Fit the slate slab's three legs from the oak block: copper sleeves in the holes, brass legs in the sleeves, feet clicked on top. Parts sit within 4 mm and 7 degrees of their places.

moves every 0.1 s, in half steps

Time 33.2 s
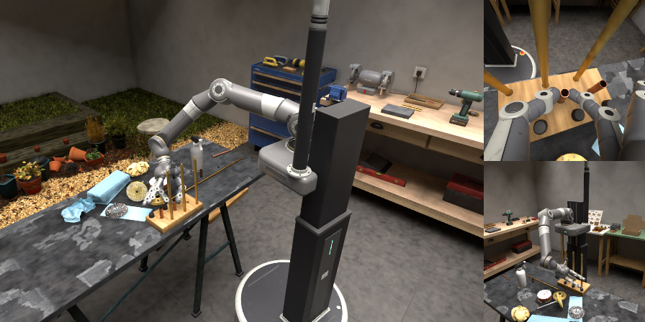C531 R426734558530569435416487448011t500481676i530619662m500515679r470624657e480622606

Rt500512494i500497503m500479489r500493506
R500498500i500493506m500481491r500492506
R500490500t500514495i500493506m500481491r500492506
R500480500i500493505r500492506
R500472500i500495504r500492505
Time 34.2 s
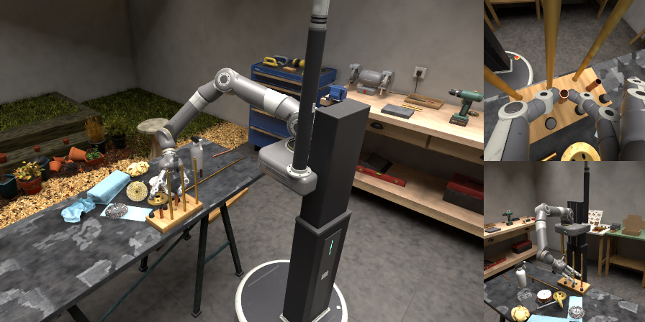C531 R429726563519569430408488463009t500481676i530606671m500514678r470602673e488611613

R539474559499556502500
R546476564499560502500
R550478569499560502500
R555480569499560502500
R559482568501560503500
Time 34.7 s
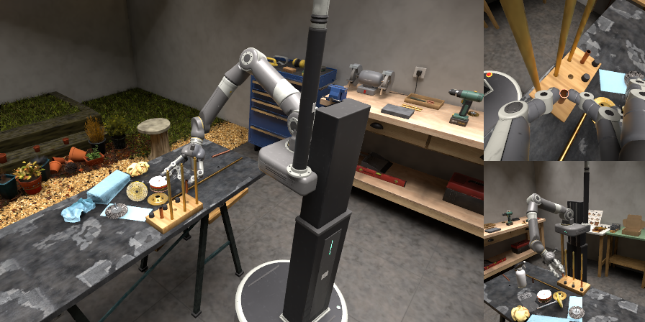C531 R440720581478569431403486517009t500481676i530608670m500514678r470595675e515593631

R561486569500560504500e623466549
R558490566500554504500e621482544
R553494561501548503500
R549496557501546503500
R547498556501542503500
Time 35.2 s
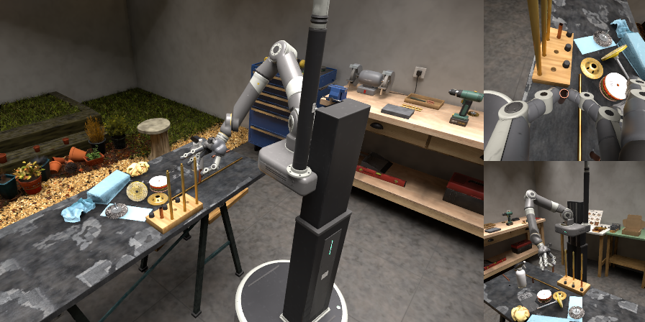C531 R454718597448569450421483559009t500481676i530608670m500514678r470595675e549590643

R547500556501540503500r500499501
R546502558503540503500
R547504561503540503500
R546504564503540503500
R543510574505544502500e640596491
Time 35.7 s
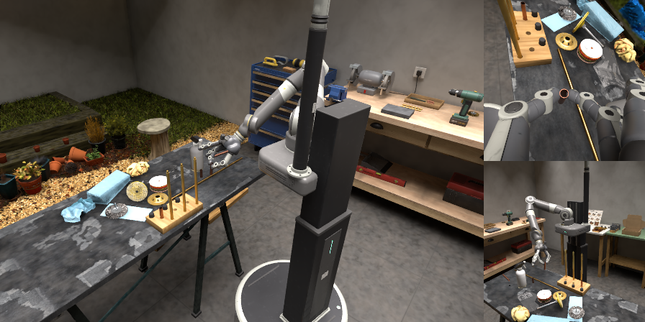C531 R468718616430568478453480586009t500481676i530608670m500514678r470594676e589607648

R544518588505548502500e631604478
R537524598507548503500e612612471
R526530604508546501500e583618472
R504538603508542501500
R485542601509536500500
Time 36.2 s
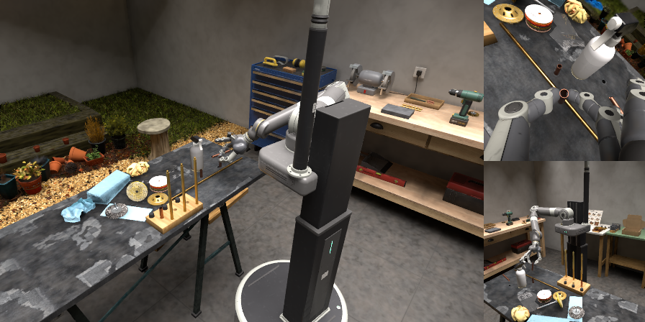C531 R476724640427567511490474596009t500481676i530608670m500514678r470594676e615636642

R470542590509530500500
R460538574509524500500e468588508
R463528553507516499500
R472520533504510500500
R484512517
